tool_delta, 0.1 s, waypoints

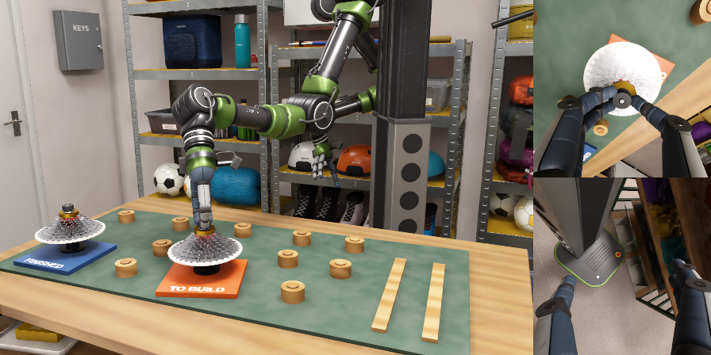R 219 443 1703, 8 82 -56, -58 -42 -70, 126, tips 0 -75 146, 12 74 147, -12 74 147. L -135 319 923, 0 100 1, 22 1 -98, 18, tips 0 20 145, 12 -15 146, -12 -15 147. Base. Camera 1352, 0 24 97, 100 2 0

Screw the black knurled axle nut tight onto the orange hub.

R499500501500500500500i500500500m500500500 L501501499499500568486t500492498i500503499m500506498 B500500500
